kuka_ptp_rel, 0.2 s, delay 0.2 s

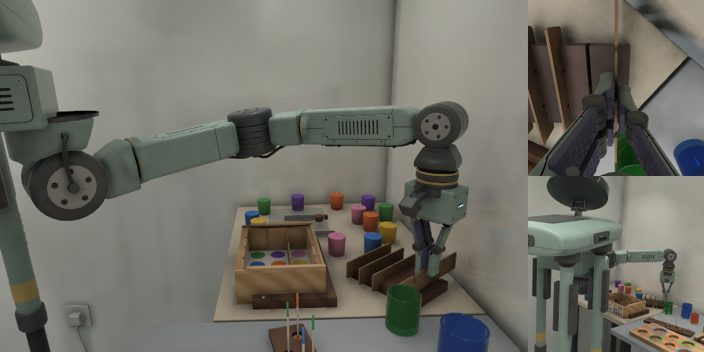R joints -16 96 87 77 84 94 106, 783 -236 59, 0 -1 -100, 21 -98 1, 2. Torso joints 618. Base. Camera 301 -653 386, 37 89 -26, 92 -40 -4

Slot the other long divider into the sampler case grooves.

PTP_REL {A1 -0.94, A2 1.95, A3 -1.42, A4 0.98, A5 -1.51, A6 1.78, A7 -1.45}
GRIP(0.0)
